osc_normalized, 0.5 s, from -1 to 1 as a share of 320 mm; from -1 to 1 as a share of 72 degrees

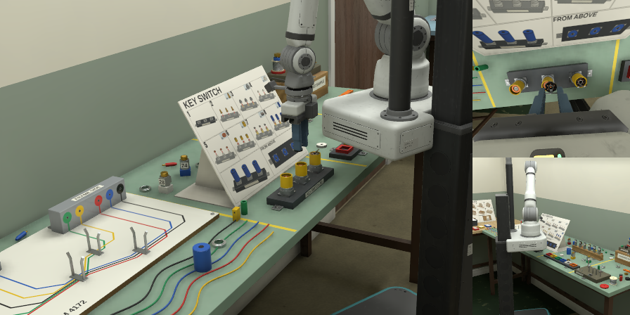R 114 306 124, 0 -1 -100, 40 -92 1, 23. Base. Camera -1121 1277 683, 79 -50 -35, -55 -83 -6

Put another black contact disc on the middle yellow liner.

[-0.029, 0.006, -0.021, -0.003, -0.001, 0.014, 0.67, 0.000, 0.000, 0.000]
